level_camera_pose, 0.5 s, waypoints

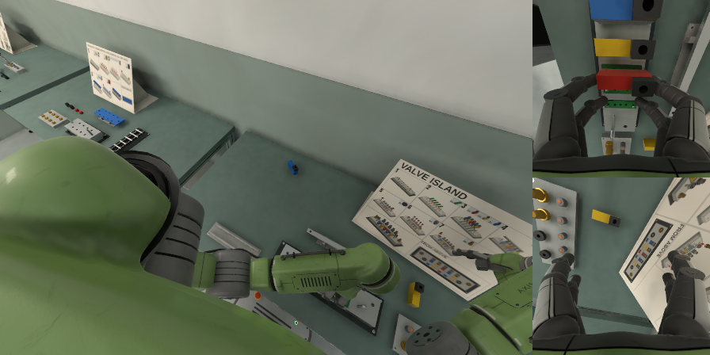R 559 598 71, 0 100 0, 23 0 97, 126, tips 18 -74 147, 18 74 147, -18 74 147, -18 -74 147. L 214 686 78, -1 100 0, 52 0 86, 66, tips 18 44 146, 18 -38 147, -18 -28 146, -18 30 146. Base. Camera 769, 0 82 57, 100 0 0
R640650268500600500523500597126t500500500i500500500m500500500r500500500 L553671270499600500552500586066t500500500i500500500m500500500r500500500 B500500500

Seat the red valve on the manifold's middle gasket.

R640649268500600501523500597126 L553671270499600500551500586050t500492500i500512499m500504499r500496499
